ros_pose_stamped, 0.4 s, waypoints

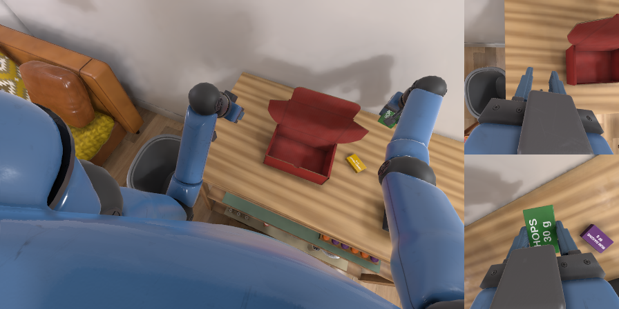R 769 -386 124, 37 -13 -92, -35 -94 0, 54. L 515 160 218, 55 -14 -82, -26 -97 0, 34. Base. Camera 90 21 785, 43 15 -89, 33 -94 0
right_pose: {position: {x: 0.7690, y: -0.3857, z: 0.1244}, orientation: {x: 0.965, y: -0.173, z: 0.196, w: 0.035}}
right_gripper: {position: 0.0538}
left_pose: {position: {x: 0.5149, y: 0.1603, z: 0.2177}, orientation: {x: 0.946, y: -0.124, z: 0.298, w: 0.037}}
left_gripper: {position: 0.0343}
base: {forward: 0.0000, left: 0.0000, turn_left: 0.000}

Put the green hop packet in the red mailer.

right_pose: {position: {x: 0.7685, y: -0.3857, z: 0.1268}, orientation: {x: 0.965, y: -0.173, z: 0.196, w: 0.035}}
right_gripper: {position: 0.0515}
left_pose: {position: {x: 0.5149, y: 0.1603, z: 0.2197}, orientation: {x: 0.946, y: -0.124, z: 0.298, w: 0.037}}
base: {forward: -0.0001, left: -0.0001, turn_left: 0.000}
